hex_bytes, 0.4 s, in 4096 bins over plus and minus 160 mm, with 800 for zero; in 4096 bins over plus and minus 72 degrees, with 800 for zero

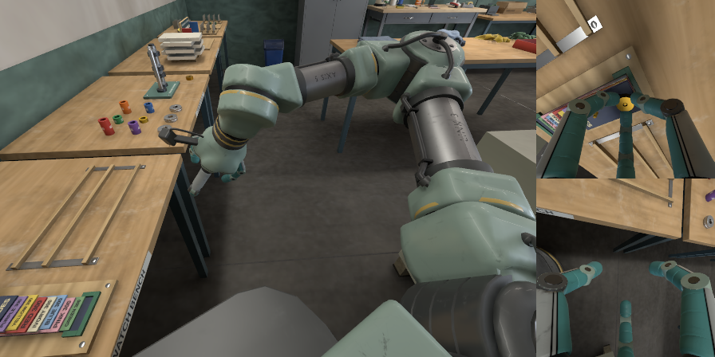R -133 326 375, -46 84 30, 35 -14 93, 72, tips 0 -44 146, 38 22 147, -38 22 146. L -522 406 132, -1 100 0, -99 -1 -12, 18, tips 0 16 147, 14 -9 146, -16 -8 146. Base. Camera 466, 0 67 75, 100 0 0

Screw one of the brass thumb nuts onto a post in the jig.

8037FC8008008008007EA8008008008008008008008008008038008027FE7FAD1BF7880080080080180D7FE80B7E7804800800800
